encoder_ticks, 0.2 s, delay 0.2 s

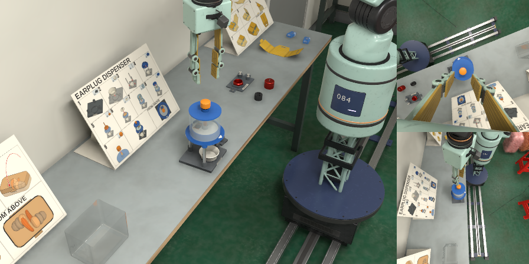R joints 27 28 100 0 53 -88, 691 -342 356, 0 0 -100, 87 -49 0, 56. Torso joints 144. Base. Camera 1810 303 1141, -67 -40 -62, -52 86 0
2358,2366,3181,2046,2646,1048,56,144,0,0,2048

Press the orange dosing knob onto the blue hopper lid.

done
